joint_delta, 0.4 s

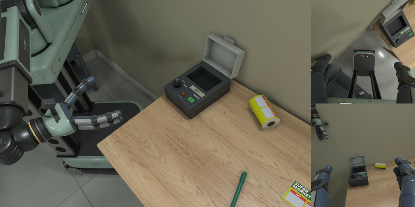R joints 69 84 98 84 -107 -2, 426 -496 341, 77 63 -7, 62 -78 -9, 126, tips 0 -75 146, 12 74 147, -12 74 147. L joints -13 116 154 0 -115 103, 556 52 417, 1 0 -100, 0 -100 0, 126, tips 0 75 145, 12 -74 147, -12 -74 147. Torso joints 703. Camera 677 -891 801, -18 62 -76, 98 9 -16

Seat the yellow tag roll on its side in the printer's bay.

R500499500500500499500 T489
